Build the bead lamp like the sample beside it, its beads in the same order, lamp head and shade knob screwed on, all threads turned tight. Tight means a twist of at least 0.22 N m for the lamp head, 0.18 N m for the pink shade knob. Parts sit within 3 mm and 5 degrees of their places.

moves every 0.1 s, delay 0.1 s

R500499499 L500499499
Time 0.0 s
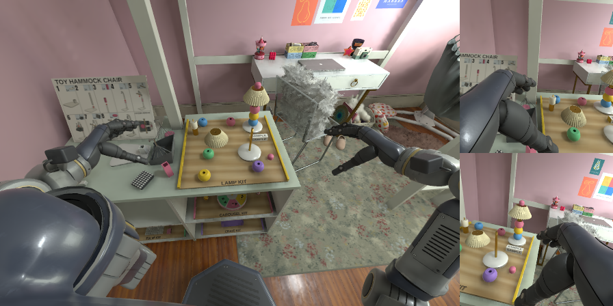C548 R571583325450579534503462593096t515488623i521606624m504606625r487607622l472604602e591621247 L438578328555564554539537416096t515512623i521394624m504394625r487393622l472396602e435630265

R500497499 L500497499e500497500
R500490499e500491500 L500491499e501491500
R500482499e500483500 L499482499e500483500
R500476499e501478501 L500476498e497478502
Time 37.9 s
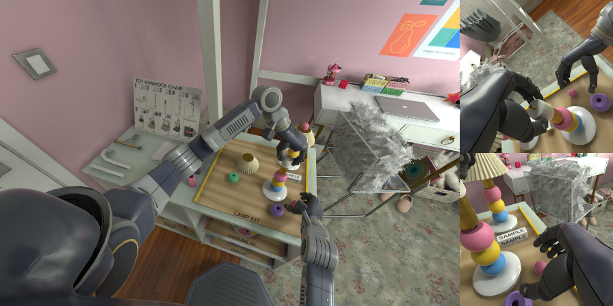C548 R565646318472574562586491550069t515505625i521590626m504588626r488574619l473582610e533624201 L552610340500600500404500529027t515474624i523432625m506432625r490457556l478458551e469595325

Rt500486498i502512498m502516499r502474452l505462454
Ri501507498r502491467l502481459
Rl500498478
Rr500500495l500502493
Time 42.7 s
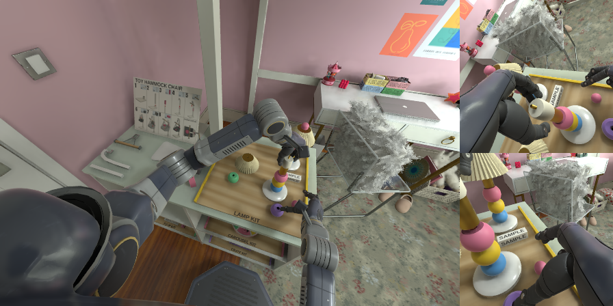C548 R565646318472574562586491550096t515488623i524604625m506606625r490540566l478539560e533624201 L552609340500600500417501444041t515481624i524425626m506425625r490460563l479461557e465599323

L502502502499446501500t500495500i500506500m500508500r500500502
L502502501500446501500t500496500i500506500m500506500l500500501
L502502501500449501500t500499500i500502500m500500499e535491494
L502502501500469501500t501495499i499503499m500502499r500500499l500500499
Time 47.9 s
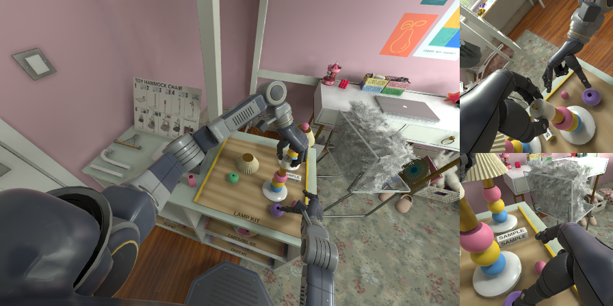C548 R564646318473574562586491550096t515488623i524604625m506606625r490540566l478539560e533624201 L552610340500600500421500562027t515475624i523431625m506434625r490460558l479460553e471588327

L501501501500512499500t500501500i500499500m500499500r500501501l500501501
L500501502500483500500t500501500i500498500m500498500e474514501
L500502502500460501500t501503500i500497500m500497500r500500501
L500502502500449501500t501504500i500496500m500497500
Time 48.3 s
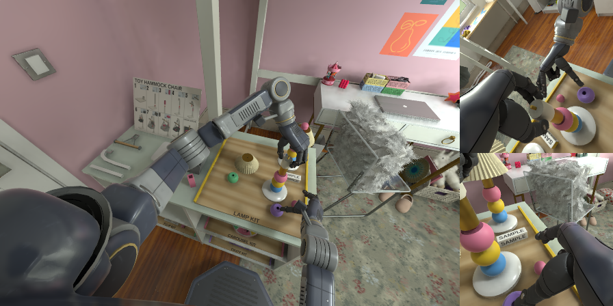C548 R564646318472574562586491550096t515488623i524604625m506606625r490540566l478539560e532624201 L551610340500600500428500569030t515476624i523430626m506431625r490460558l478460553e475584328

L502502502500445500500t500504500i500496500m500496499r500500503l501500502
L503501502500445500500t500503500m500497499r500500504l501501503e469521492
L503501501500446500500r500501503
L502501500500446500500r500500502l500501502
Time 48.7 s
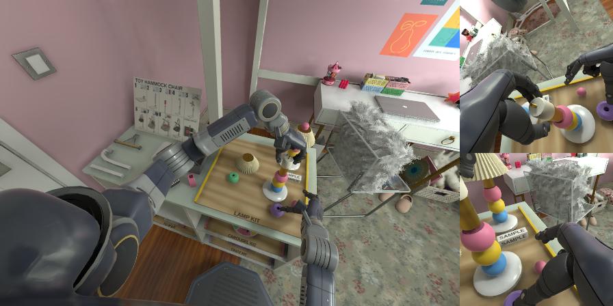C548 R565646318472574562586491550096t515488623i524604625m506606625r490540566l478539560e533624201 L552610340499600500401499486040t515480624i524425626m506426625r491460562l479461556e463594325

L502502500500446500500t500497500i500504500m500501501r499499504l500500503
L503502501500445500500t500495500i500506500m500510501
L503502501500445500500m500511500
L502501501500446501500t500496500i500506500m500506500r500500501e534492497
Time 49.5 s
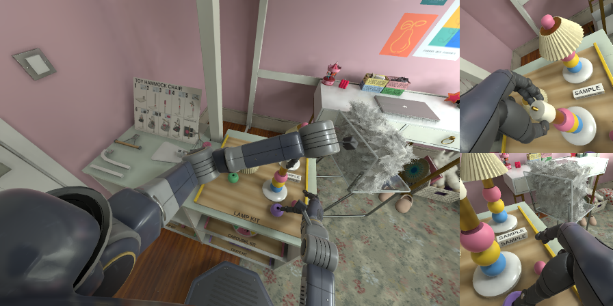C548 R564646318472574562586491550096t515488623i524604625m506606625r490540566l478539560e532624201 L551609340501600501501501400029t514477624i524432625m506434625r490460565l479461559e484593321

L501502502499540501500t502492498m500503499r500500497l501499497e460508509
L501502501499551500500t501491498r500500497l501499498
L502502501500554500500t499490498i499504499m500503499l501500498
L502502501500555500500t498490498r500500497l500500498e457506503
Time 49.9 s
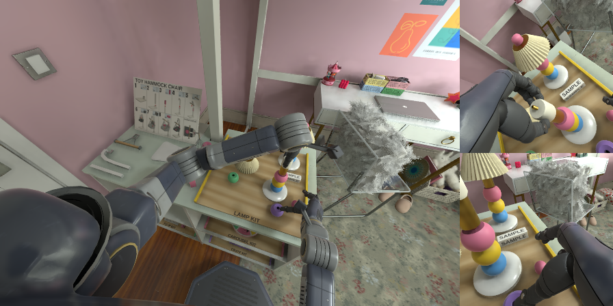C548 R564646318472574562586491550096t515488623i524604625m506606625r490540566l478539560e533624201 L552610340500600500445500416027t517476624i524432625m506434625r490460562l479460556e473595324

L502501500500555499500i499505499m500504499l500500498
L502501500499555499500r500499497l500500498
L501501501499555499500i499506498r500499497l500499498
L501501501499555499500
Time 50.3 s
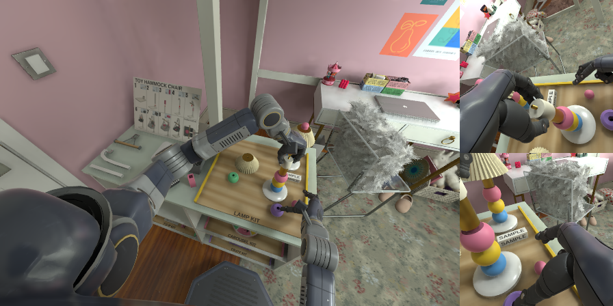C548 R564646318472574562586491550096t515488623i524604625m506606625r490540566l478539560e533624201 L552610340500600500401500483027t516474624i524431626m506433625r490459559l479460553e462595325

L502501500500555500500
L502501501500555499500t499492498r500499499l500499499
L501501501499554499500
L501501501499536499500
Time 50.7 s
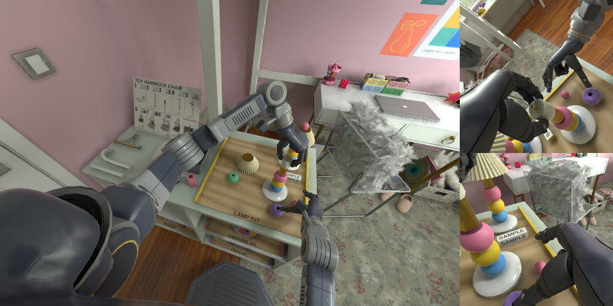C548 R564646318473574562586491550096t515488623i524604625m506606625r490540566l478539560e533624201 L552610340500600500421500562027t515475624i524431625m506433625r490459557l478459552e471587328

L502501501499514500500r499499499
hold
hold
hold
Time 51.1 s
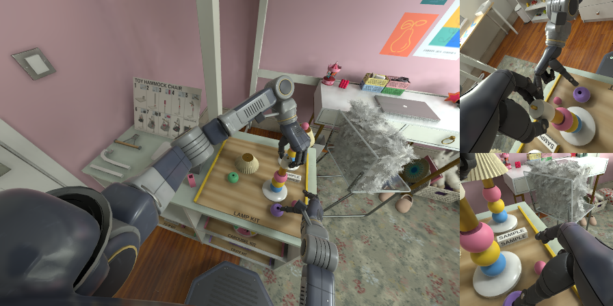C548 R564646318472574562586491550096t515488623i524604625m506606625r490540566l478539560e532624201 L551610340500600499437501578027t515475624i523431625m506433625r490458556l478458551e478582328

Li500505499r500499500
L502501502500499500500t500496499i500503499m500503499
L502501502500495500500t500501500i500499500m500499500r500501500e483505502
L501501502501477501500t500502500i500498500m500498500r500501500e469516501
L501502502500457501500t500503500i500497500m500497500
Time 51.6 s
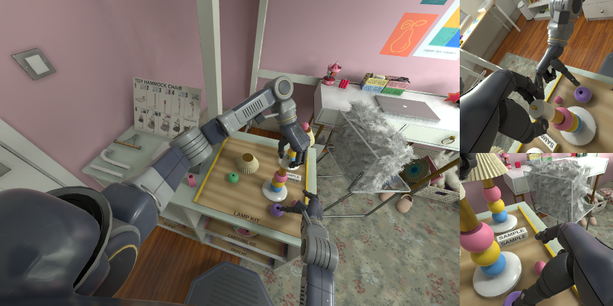C548 R564646318472574562586491550096t515488623i524604625m506606625r490540566l478539560e532624201 L552610340500600500431500573029t514476624i524430625m506432625r490458556l478458551e477582328

L500502502500447500500t500504500i500496500m500498499
L501501502500445500500m500498499e460524493
L502501501500447500500i499498500
L503502500500448500500i499499500
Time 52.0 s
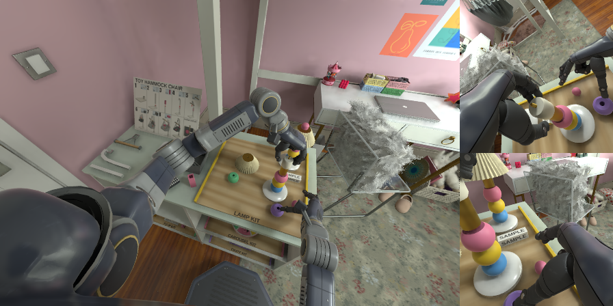C548 R564646318472574562586491550096t515488623i524604625m506606625r490540566l478539560e533624201 L551610340499600500400499503037t514479624i524426625m506428625r490458556l478458551e464592327

L503502500500448500500m500499500
L503501501500447500500t501498500i500502500m500502500r500502510l501503508
L503501501500446500500t501496500i500511500m500504500
L502502501500445500500t501494500e528496498
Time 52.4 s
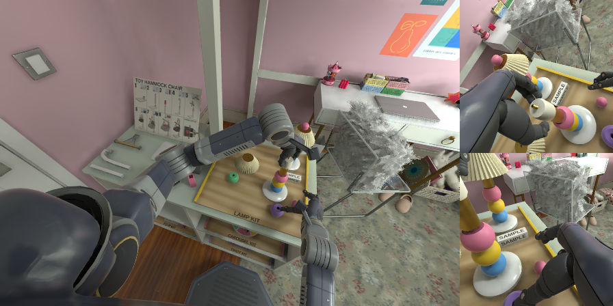C548 R565646318472574562586491550096t515488623i524604625m506606625r490540566l478539560e533624201 L552610340500600500429500430036t515479624i523426625m506428625r490460561l479460555e464595325

L502502502500445501500t500497500i500504500m500504500
L502502502500448501500t500502501i500499500m500504501
L502502501500467501500m500504501
L502502501500491501500t502497500i500503500m500499500
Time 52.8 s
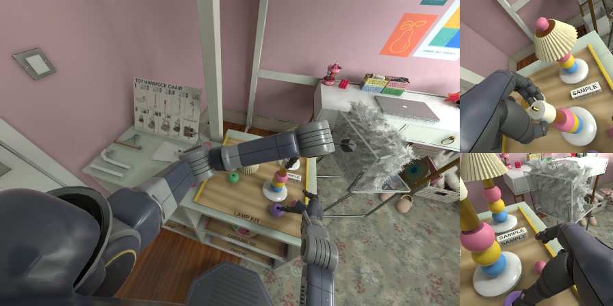C548 R564646318472574562586491550096t515488623i524604625m506606625r490540566l478539560e533624201 L552610340501600501498501400031t514478624i524431625m506433625r490460566l479461559e481593323

L501502502499519501500t501492498i500505499m500501498r500499498l500499499e476503507
L501502501499542501500t501491498i500506499r500500497l501500497
L501502501500552500500t500490498m500502499
L501502501500554500500t499490498i499505499r500500497l501499497e451508505
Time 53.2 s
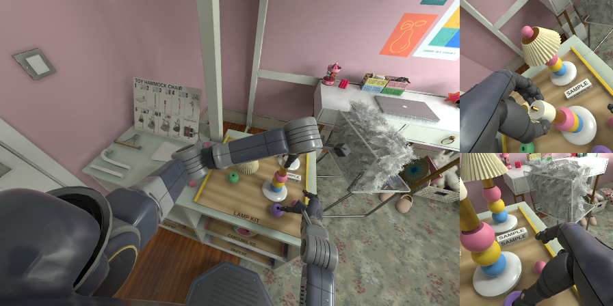C548 R564646318472574562586491550096t515488623i524604625m506606625r490540566l478539560e533624201 L552610340500600500461500408028t516477624i524433625m506434624r490460564l479461558e476593324

L501501501500554500500t499490498i499506498m500503499r500500497l501499497
L502501501499555500500i499507498
L501501501499554499500i499508498r500500497l500500498
L501501501499553499500l500500498
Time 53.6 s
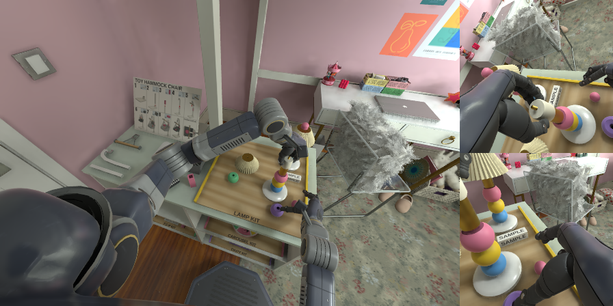C548 R564646318472574562586491550096t515488623i524604625m506606625r490540566l478539560e533624201 L552610340499600500406499465027t516475624i524432625m506433624r490460561l479460554e462594325

L501501501500553499500
L501501501500554499500t499492498r500499497l500499498
L501501502499555499500
L502501502499554500500t499493498i499506498r500499499
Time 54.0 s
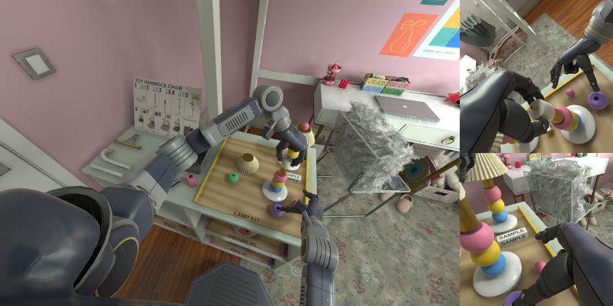C548 R564646318473574562586491550096t515488623i524604625m506606625r490540566l478539560e533624201 L552610340500600501410500544027t515475624i524432625m506433624r490460558l479460552e466590328

L502501501499536499500t500497500i499503500m500501500r500500501e519480504
L502501501499511499500t501500500i500499500m500499500l500501501
L500501502500484500500t501502500i500498500m500498500r500501501
L500501502500460501500t501503500i500497500m500497500
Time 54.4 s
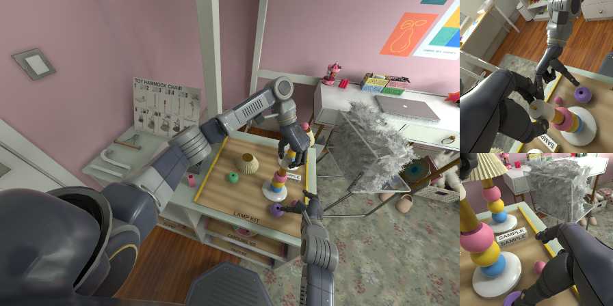C548 R564646318472574562586491550096t515488623i524604625m506606625r490540566l478539560e532624201 L551610340500600499433501574029t515476624i524431626m506432625r490459558l478460552e476581329

L500501502500448501500t500505500i500497500m500497500
L502501502500445500500t500503500i500497500m500498499
L503501502500446500500t500502500e468517494
L503501501500448500500
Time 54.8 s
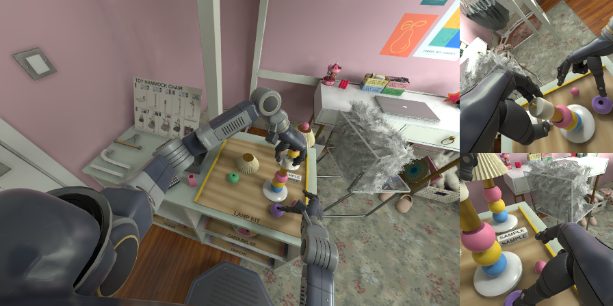C548 R564646318473574562586491550096t515488623i524604625m506606625r490540566l478539560e533624201 L552610340499600500401499517037t515480624i525426626m506427625r490460559l478460553e464591327

L503501500500449500500
L502502500500448500500i499502499m500499501r500500505l501500505
L502502501500447500500t500495500i499506499m500507501r500500508l501501507
L503502501500447500500i499505500m500509501
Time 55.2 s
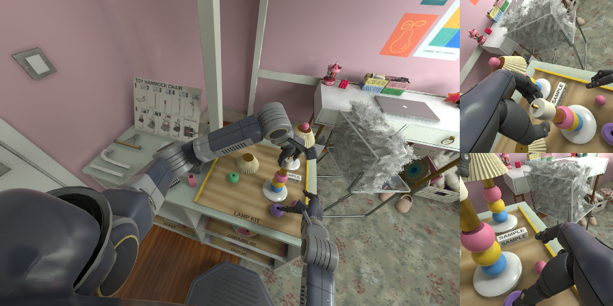C548 R565646318472574562586491550096t515488623i524604625m506606625r490540566l478539560e533624201 L552610340500600500425500434038t515480624i524427625m506427625r490460561l479461555e463594326

L502501501500446501500m500504500e534494497
L502501502500446501500t500501500i500503500m500504500
L502502501500460501500i500505500m500501500
Lt501496500i500501500m500502500r500500499
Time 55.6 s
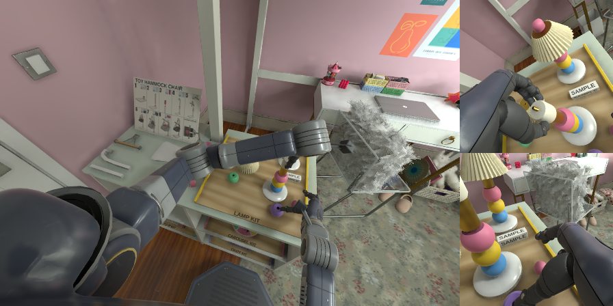C548 R564646318473574562586491550096t515488623i524604625m506606625r490540566l478539560e533624201 L552610340501600501494501400030t514479624i523432625m506434625r490460566l479461559e480591324

L502502502500511501500t501490498i500502499m500503498r500500497l500500498
L501502502500536500500t501488498m500504498e461505510
L501502501499549500500i500503499r500500497l501500497
L501502501499554500500t499489498i499504499m500504499r500500497l501499497
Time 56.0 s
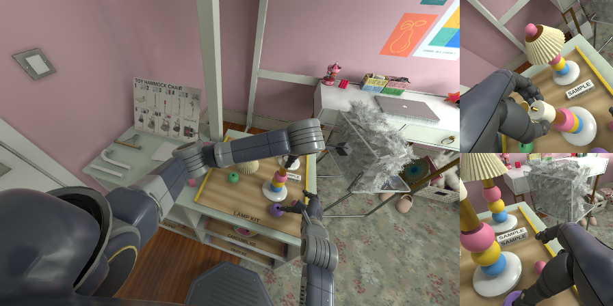C548 R564646318472574562586491550096t515488623i524604625m506606625r490540566l478539560e533624201 L552610340501600500467501406028t516477624i524433625m506435625r490460564l479461558e477591325

L502501501500555500500t499489498i499506499m500505499r500500497e454506502
L502501501500555500500t498490498r500500497l500500498
L501501501500554499500m500506498r500500497l500500498
L501501501499553499500l500500498
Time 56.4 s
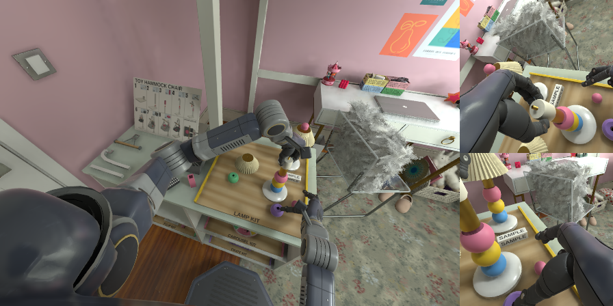C548 R564646318472574562586491550096t515488623i524604625m506606625r490540566l478539560e533624201 L552610340499600500408499460027t516475624i524432625m506434625r490460560l479461555e462593326

L501501501499553499500r500499497l500499498
L501502501500554499500
L501502501500555499500
L501502501499555500500r499499499l500499499
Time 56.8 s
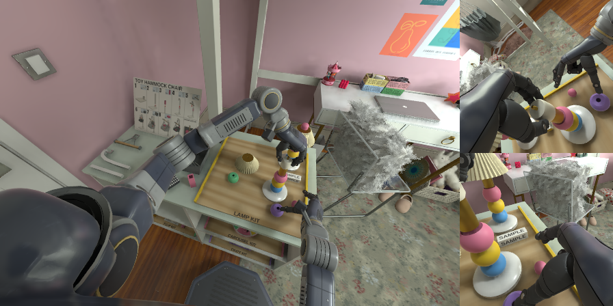C548 R564646318472574562586491550096t515488623i524604625m506606625r490540566l478539560e533624201 L552610340500600501408500538027t515475624i524432625m507434625r490459557l479460552e464589328

L502501501499543500500
L502501502499521499500
L501501502t499492499i500505499m500505499r500499499l500499499
Lt499494499
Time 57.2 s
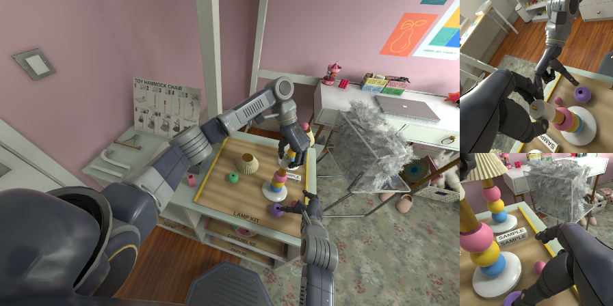C548 R564646318472574562586491550096t515488623i524604625m506606625r490540566l478539560e532624201 L551610340501600499437501578027t515475624i524432625m507434625r490459557l478459552e477581329

Lt499492498r500498499
Lt500491498i499506499m500506498
L502502502500499501500t500494499i499504499m500504499r500499500
Lt500499500i500501500m500501500r500501500
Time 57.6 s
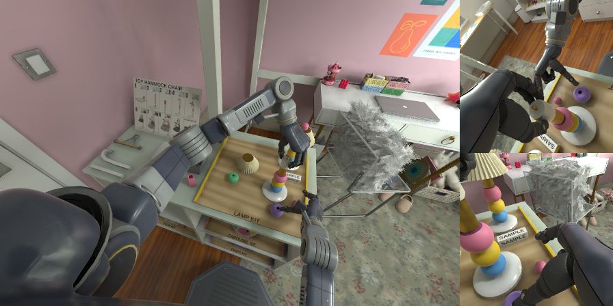C548 R564646318472574562586491550096t515488623i524604625m506606625r490540566l478539560e532624201 L552610340501600499437501578027t514476624i524432625m507434626r490457556l478458551e477581329

L501502502500490501500t500502500i500499500m500499500e479507503
L501502502500470501500t500503500i500497500m500497500r500501500
L501502502500453501500t501504500i500496500m500497500
L501501503500446500500t500506500i500494500m500494499r500501502l500501501
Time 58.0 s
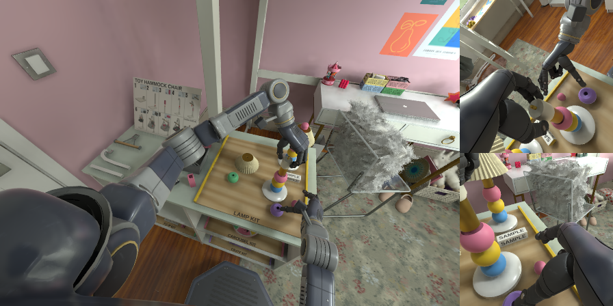C548 R564646318472574562586491550096t515488623i524604625m506606625r490540566l478539560e532624201 L551610340499600500423500563032t514477624i524430626m507430626r490458556l478458551e472583329

L501501502500445499500t501503500m500494499r500501504e461519494
L502501500500447499500i499497499l501502505e477520491
L503501499500448500500i499500500m500499500r500501506l501501503e493521489
L504501500500447500500i500501500l501501506
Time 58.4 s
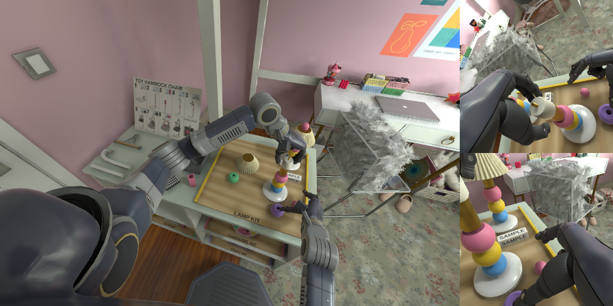C548 R565646318472574562586491550096t515488623i524604625m506606625r490540566l478539560e533624201 L552610340500600500403500477042t515482624i524424625m507424625r490459560l478460554e460593326

L503501501500446500500t500493500i500506500m500506500r500500506l500501505
L502502501499446501500t500492500i500509500m500509500
L502502501500446501500t500495499i500502499m499502499r500500501l500500501
L502502501500446501500t500501500i500503500m500504500r500500501l500500501e537493496
